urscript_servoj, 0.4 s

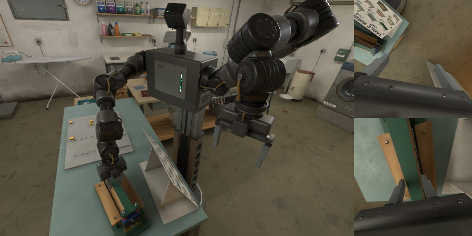R joints 85 -16 -117 51 -67 12 84, 558 48 993, 0 0 -100, -97 24 0, 40. L joints -17 136 18 105 -71 40 126, 427 486 1356, 0 0 -100, 0 100 0, 110. Torso joints 917. Base. Camera 814 564 1668, -69 -51 -52, -61 79 5
servoj([1.4908, -0.2720, -2.0398, 0.8942, -1.1645, 0.2135, 1.4717]) # right
rq_move(163) # right
servoj([-0.2893, 2.3707, 0.3091, 1.8354, -1.2427, 0.7022, 2.2046]) # left
rq_move(0) # left
set_torso([0.917])
set_base([0.000, 0.000, 0.0000])

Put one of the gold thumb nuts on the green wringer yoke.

servoj([1.4894, -0.2785, -2.0427, 0.8819, -1.1644, 0.2183, 1.4672]) # right
set_base([0.000, 0.000, 0.0001])
